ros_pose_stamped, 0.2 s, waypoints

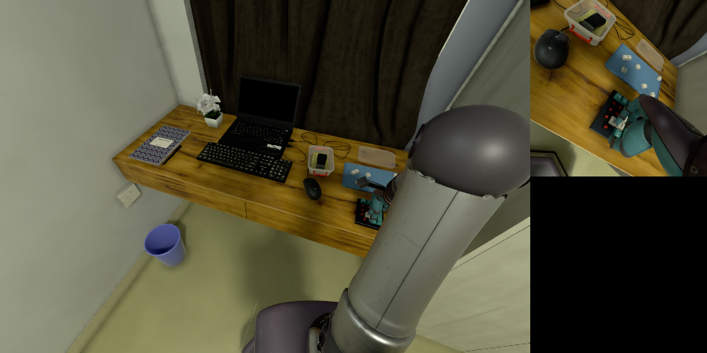R 438 -209 51, -23 8 -97, 92 -32 -24, 12, tips 15 28 124, 15 66 125, 7 44 74, -10 40 66, -22 39 60. Base. Camera 21 154 695, 68 1 -74, 1 -100 0
pose: {position: {x: 0.4380, y: -0.2092, z: 0.0512}, orientation: {x: -0.810, y: -0.574, z: 0.071, w: 0.099}}
gripper: {position: 0.0122}
thumb: {thumb_x: 0.0151, thumb_y: 0.0275, thumb_z: 0.1241}
index: {index_x: 0.0149, index_y: 0.0660, index_z: 0.1253}
middle: {middle_x: 0.0067, middle_y: 0.0435, middle_z: 0.0739}
ring: {ring_x: -0.0100, ring_y: 0.0403, ring_z: 0.0659}
little: {little_x: -0.0217, little_y: 0.0386, little_z: 0.0598}
base: {forward: 0.0000, left: 0.0000, turn_left: 0.000}

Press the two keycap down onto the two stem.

pose: {position: {x: 0.4376, y: -0.2091, z: 0.0377}, orientation: {x: -0.810, y: -0.573, z: 0.071, w: 0.101}}
gripper: {position: 0.0116}
thumb: {thumb_x: 0.0150, thumb_y: 0.0276, thumb_z: 0.1240}
index: {index_x: 0.0148, index_y: 0.0662, index_z: 0.1253}
middle: {middle_x: 0.0066, middle_y: 0.0432, middle_z: 0.0735}
little: {little_x: -0.0215, little_y: 0.0386, little_z: 0.0600}
